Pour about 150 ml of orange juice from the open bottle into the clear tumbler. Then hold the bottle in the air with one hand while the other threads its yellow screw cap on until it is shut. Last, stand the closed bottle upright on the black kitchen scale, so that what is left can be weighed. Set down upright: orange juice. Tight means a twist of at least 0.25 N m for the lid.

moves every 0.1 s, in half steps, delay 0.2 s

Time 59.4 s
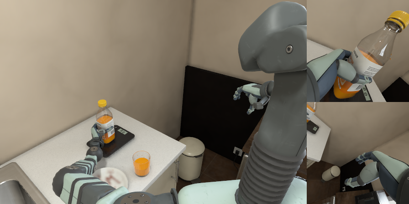C531 R581599411496595530468470590062t512502605i520576606m506577606r492534555e650562342 L435660460551505586585505448061t514499605i517425605m503425605r489425602e435627346

L503506496
L503504496
L503506496
L503506496
L503506496
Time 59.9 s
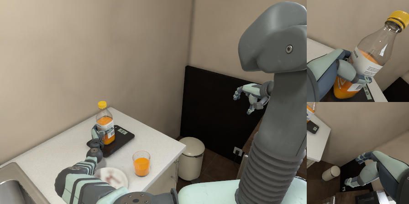C531 R581599411496595530468470590062t512502605i520576606m506577606r492534555e650562342 L434662460552505586585505448061t514499605i517425605m503425605r489425602e436629347

L503508496
L503494496
hold
hold
hold
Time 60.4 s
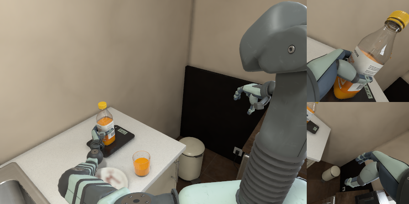C531 R581599411495595530468470590062t512502605i520576606m506577606r492534555e650562342 L435664460551505586585505448061t516499605i517425605m503425605r489425602e437630348

hold
hold
L500496498t500475499i500513500m501509499r500503500
Lt500492501i500504501m500503500r500501500
Lt500501500i500499500m500499500r500499500
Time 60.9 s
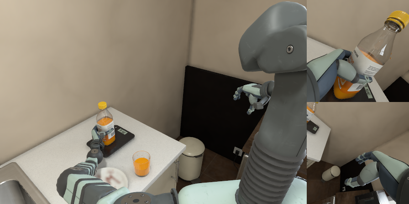C531 R581599411495595530468470590062t512502605i520576606m506577606r492534555e650562342 L435663460551505586585505448061t515499605i517425605m503425605r489425602e437630347

hold
Lm500499500r500499500
Lt501499500i501500500r500499500
Lt501501500i500498500m500498500r500497500
Lt500504500i500493500m500492500r501492500
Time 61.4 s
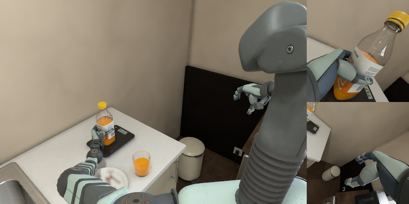C531 R581599411495595530468470590062t512502605i520576606m506577606r492534555e650562342 L434663460551505586586505448067t515503604i517422605m503423605r489423602e437630348

Lt499508499i501489499m501487500r501490500
Lt498512497i501487497m501487499r501489499
Lt498514493i501487494m501490496r500489497
Lt498513493i501485492m500491495r500490495
Lt499509494i500490493m500490494r500490494
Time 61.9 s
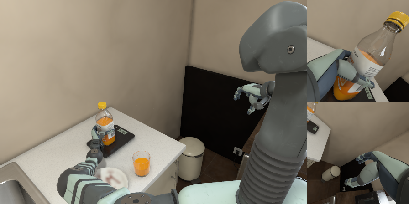C531 R581599411495595530468470590062t512502605i520576606m506577606r492534555e650562342 L434663460551505586586505448081t514512603i518409604m503410605r489412602e437630348

Lt500507494i500490492m500489492r500489492
Lt500507493i500493493m500490492
Lt500505495i500496496r500492494
Lt500502498
hold
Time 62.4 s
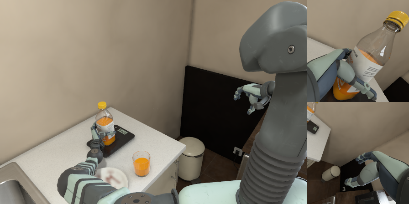C531 R581599411495595530468470590062t512502605i520576606m506577606r492534555e650562342 L435663460552505586585505448081t513527593i518394593m503395595r489396593e437630348

L501498496
L498498491
L495496485
L488496475
L482494466
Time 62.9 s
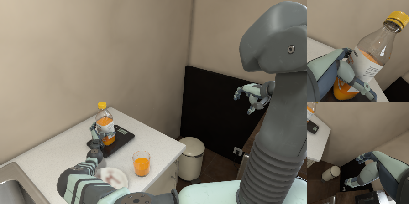C531 R581599411495595530468470590062t512502605i520576606m506577606r492534555e650562342 L434663460551505586585505448081t513529591i518392592m503392593r489391590e437630347

L477494457
L474492453
L473486450498500502500
L471474448495500503500
L469458446488500508500
